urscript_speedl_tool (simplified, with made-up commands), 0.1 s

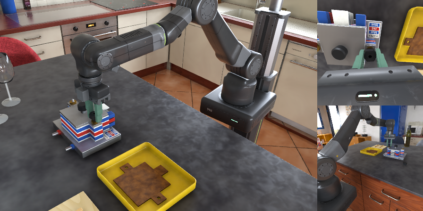R -187 508 735, 0 100 0, 78 0 -63, 28. Base. Camera 628, 2 53 85, 100 -4 0

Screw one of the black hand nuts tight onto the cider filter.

speedl(in_tool([0.000, 0.000, 0.000, 0.00, 0.00, 0.00]), a=5)
rq_move(157)
set_base([0.000, 0.000, 0.00])
